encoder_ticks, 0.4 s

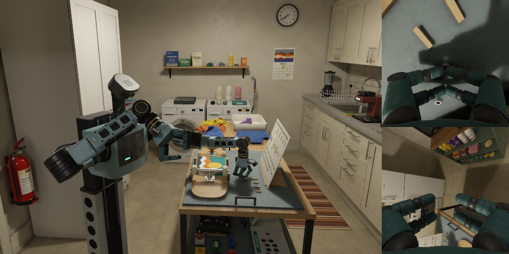R joints 111 59 -74 115 -109 87 33, 541 -228 392, 79 0 -61, -57 -36 -74, 30, tips 19 -23 109, 19 23 109, -19 23 109, -19 -23 109. L joints 47 50 -32 65 56 -97 74, 531 462 10, 0 1 -100, -27 -96 -1, 3, tips 19 9 109, 19 -10 109, -19 -5 107, -19 6 107. Torso joints 690. Base. Camera 980 -1010 738, -45 85 -26, 88 47 -1
3314,2722,1210,3356,812,3034,2419,30,19,-23,109,19,23,109,-19,23,109,-19,-23,109,2587,2612,1681,2789,2689,941,2888,3,19,9,109,19,-10,109,-19,-5,107,-19,6,107,690,0,0,2048

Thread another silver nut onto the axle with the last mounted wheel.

3314,2723,1210,3357,812,3034,2420,30,19,-23,108,19,23,109,-19,23,110,-19,-23,109,2541,2669,1720,2932,2690,965,2952,0,19,4,106,19,-2,104,-19,-1,104,-19,2,104,690,0,0,2048
